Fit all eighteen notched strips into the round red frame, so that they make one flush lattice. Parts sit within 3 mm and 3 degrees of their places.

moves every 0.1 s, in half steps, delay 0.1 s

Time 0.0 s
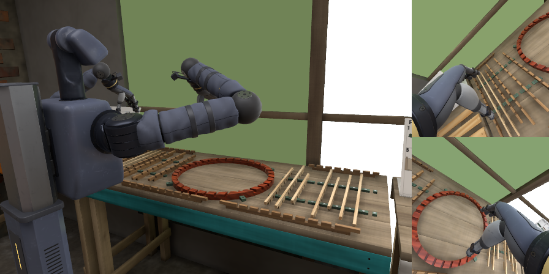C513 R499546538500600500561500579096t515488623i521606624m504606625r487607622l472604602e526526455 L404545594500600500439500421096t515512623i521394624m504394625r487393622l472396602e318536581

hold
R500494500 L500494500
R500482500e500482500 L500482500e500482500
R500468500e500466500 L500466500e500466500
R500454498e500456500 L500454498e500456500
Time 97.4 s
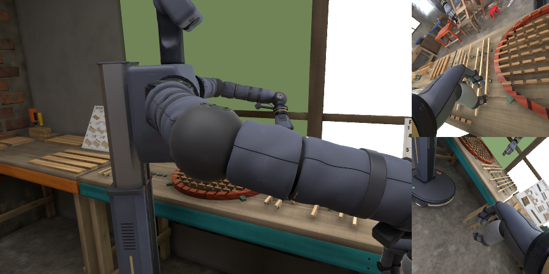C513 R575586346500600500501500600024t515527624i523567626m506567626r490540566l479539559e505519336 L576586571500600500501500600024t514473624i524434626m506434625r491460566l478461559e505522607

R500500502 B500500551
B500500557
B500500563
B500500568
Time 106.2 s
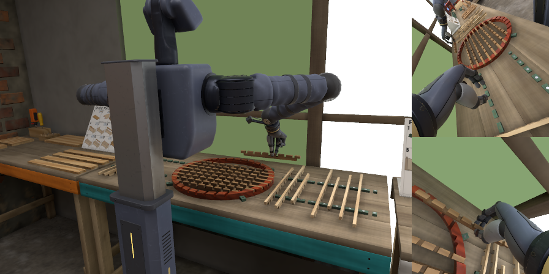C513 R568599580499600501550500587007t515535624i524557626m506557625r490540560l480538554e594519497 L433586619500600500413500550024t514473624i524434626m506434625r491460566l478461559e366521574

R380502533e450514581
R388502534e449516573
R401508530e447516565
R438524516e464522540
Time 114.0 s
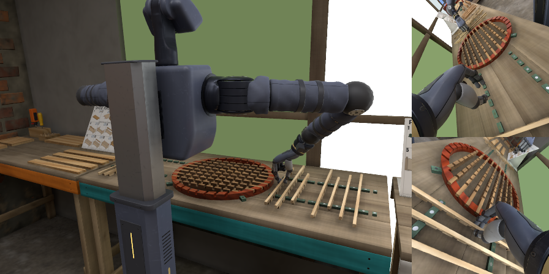C513 R573613530500600500413500549007t515533625i524555626m507555626r490540566l478539559e603523455 L433586619500600500413500550024t514473624i524434626m506434625r491460566l478461559e366523574

Rt502520493i498491496m499493496
Rt502518494r500500497
R500498500i498490496r500500497l501501498
Rl501501498
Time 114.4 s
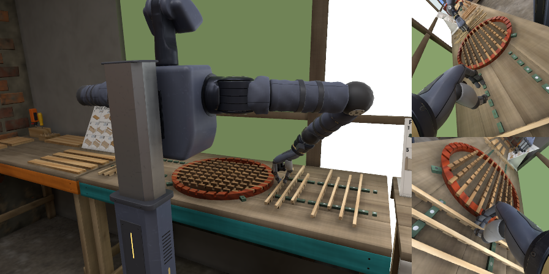C513 R573613530500600500413500549004t515536624i524555626m506555625r490540563l479539556e603523455 L433586619500600500413500550024t514473624i524434626m506434625r491460566l478461559e366523574

Rr500500497l500500498
Ri497491497l501498499
hold
hold
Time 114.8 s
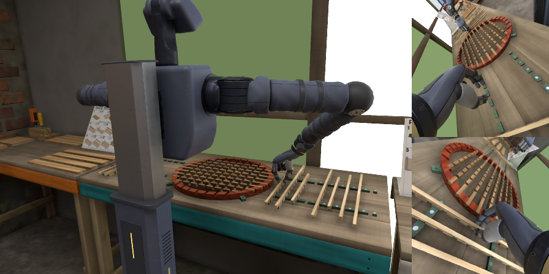C513 R573613530500600500413500549004t515536624i524555626m506556625r491540560l479539554e603523455 L433586619500600500413500550024t514473624i524434626m506434625r491460566l478461559e366523574

hold
hold
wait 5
R500476498
R496450501e500476488
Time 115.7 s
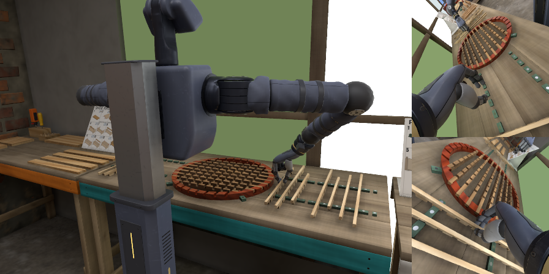C513 R573611530500600500413500549004t515536624i524555626m506555625r491540559l480538554e603522454 L433586619500600500413500550024t514473624i524434626m506434625r491460566l478461559e366523574

R478436512e501470494
R455434525e504472512
R428458542e501480544
R407486555e500488577
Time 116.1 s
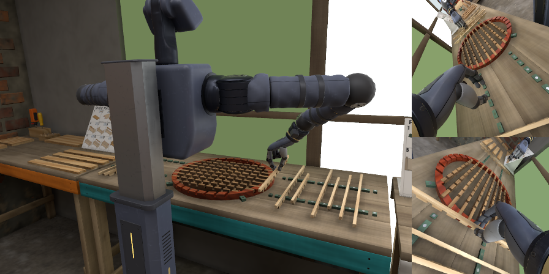C513 R561599537500600500413500549004t515536624i524555626m506555625r491540559l480538554e603516458 L433586619500600500413500550024t514473624i524434626m506434625r491460566l478461559e366522574

R400500558e494488594
R400500558
R399500556500502500500
R399500556
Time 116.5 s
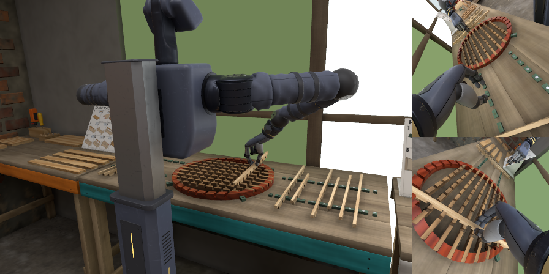C513 R541599548500600499413500549004t515536624i524555626m506555625r491540559l480538554e601514480 L433586619500600500413500550024t514473624i524434626m506434625r491460566l478461559e366522574

R400498558500500502500e460482609
R400498558e450480609
R399500556e438482607
R399500556500500500500e434486597
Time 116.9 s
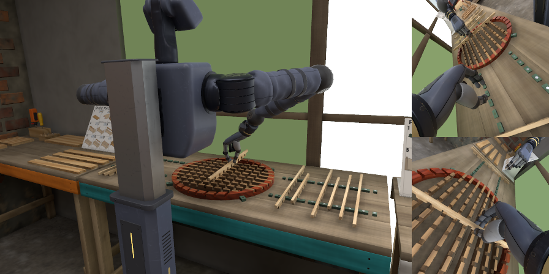C513 R518599561499600499413500549004t515536624i524555626m506555625r491540559l480538554e589510504 L433587619500600500413500550024t514473624i524434626m506434625r491460566l478461559e366522574

R402498558e427490590
R402498558e422494583
R409504551e433516565
R422510545500500502500e451546546
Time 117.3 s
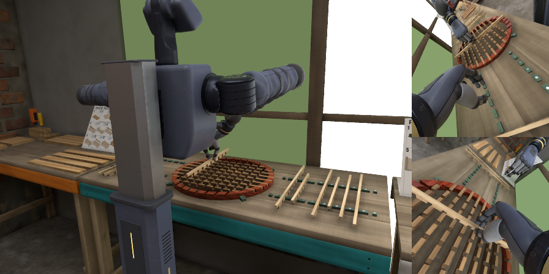C513 R497599573500600499413500549004t515536624i524555626m506555625r491540559l480538554e573511522 L433586619500600500413500550024t514473624i524434626m506434625r491460566l478461559e366522574

R455526525e473554524
R485534510e489544508
R498522502
R502506500
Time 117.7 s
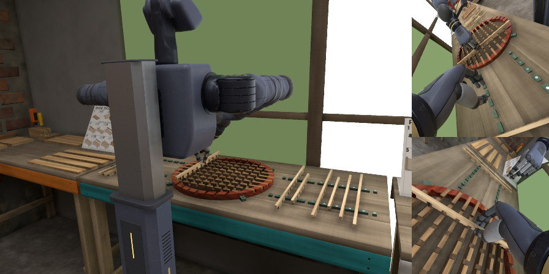C513 R490605577499600498413500549004t515536624i524555626m506555625r491540559l480538554e569520525 L433586619500600500413500550024t514473624i524434626m506434625r491460566l478461559e366521574

hold
hold
hold
R500502500
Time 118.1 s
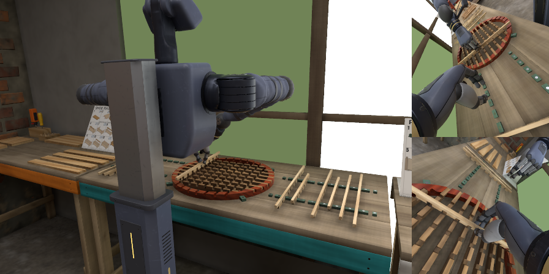C513 R490605577499600498413500549004t515536624i524555626m506555625r491540559l480538554e569520525 L433586619500600500413500550024t514473624i524434626m506434625r491460566l478461559e367521574

R500506500498500500500
R500506500
R500506502498500502500
R500508502
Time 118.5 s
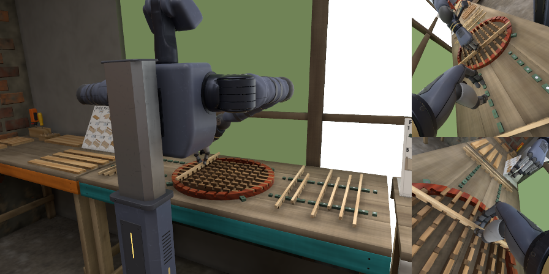C513 R490606577498600497413500549004t515536624i524555626m506555625r491540559l480538554e569522525 L433586619500600500413500550024t514473624i524434626m506434625r491460566l478461559e366521574

R500510500
R500510498
R500512498
R500512500
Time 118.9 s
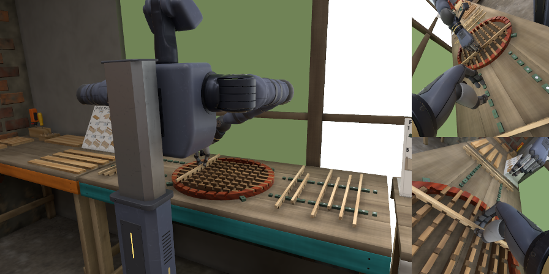C513 R490609577498600497413500549004t515536624i524555626m506555625r491540559l480538554e569524525 L433586619500600500413500550024t514473624i524434626m506434625r491460566l478461559e366521574

R500510500
R502510500
R502510500
R500506500
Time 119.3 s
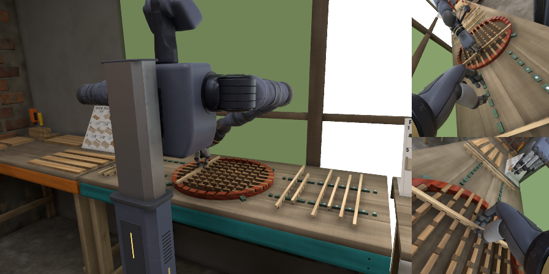C513 R490611577498600497413500549004t515536624i524555626m506555625r491540559l480538554e569525525 L433586619500600500413500550024t514473624i524434626m506434625r491460566l478461559e366521574

hold
hold
Rt501509497i499495498m500497498l499500500
R500500500t500501500i500501500m500500501l500500501
Rt500499500i500502500m500502500l501500500
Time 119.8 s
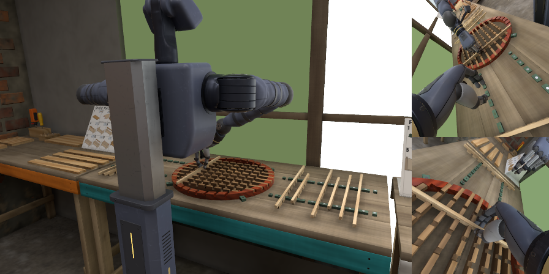C513 R490611577498600497413500549005t515536624i524556626m506556625r491540559l479538554e569525525 L433586619500600500413500550024t514473624i524434626m506434625r491460566l478461559e367521574

R500498500t500497500i500503500m500503500l501500500
R502490500504500497500t500497500i500503500m500504500
R506484497507500495500t500493500i500509500m500508500r500500502l500500501e508480497
R511484492t500495500l500500503e517490489
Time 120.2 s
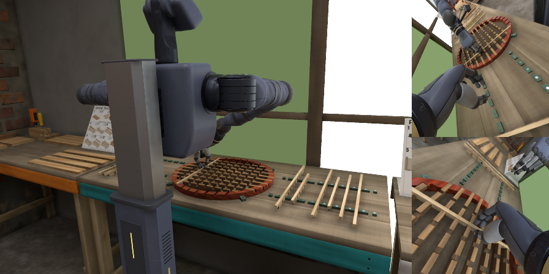C513 R491609577500600500413500549017t515530625i524562626m506563625r491540560l479538555e569523525 L433586619500600500413500550024t514473624i524434626m506434625r491460566l478461559e366522574

R516488487i500505499e524500482
R517498491r500500502
R511510494r500500502l500500501
R505516495l500500501
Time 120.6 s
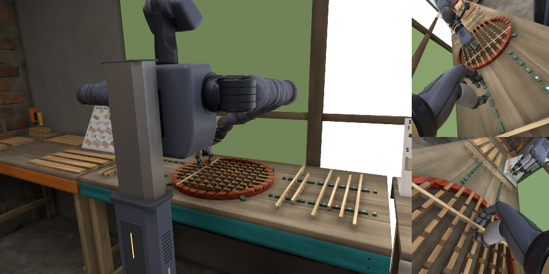C513 R494609575500600500413500549022t515528624i524565625m506565625r491540563l479538557e572524523 L433586619500600500413500550024t514473624i524434626m506434625r491460566l478461559e366522574

R502514498r499500502
R500508500l500501501
Rr500500502
R500494500r500500502l500501501
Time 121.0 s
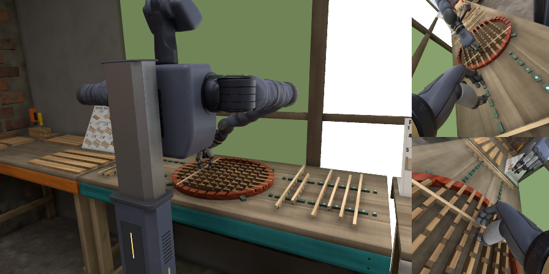C513 R494610575500600500413500549022t515528624i524565625m506565625r490540565l479539558e572525523 L433586619500600500413500550024t514473624i524434626m506434625r491460566l478461559e366522574

R502484500
R512468496l500500501
R526458486
R560470466e551472454
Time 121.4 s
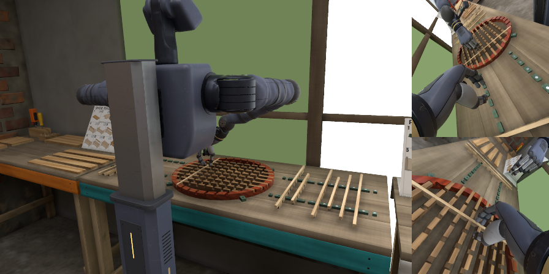C513 R499603573500600500413500549022t515528624i524565625m506565625r490540566l478539560e576521520 L433586619500600500413500550024t514473624i524434626m506434625r491460566l478461559e366522574

R594488451e570480428
R611496444
R612500440
R610500440
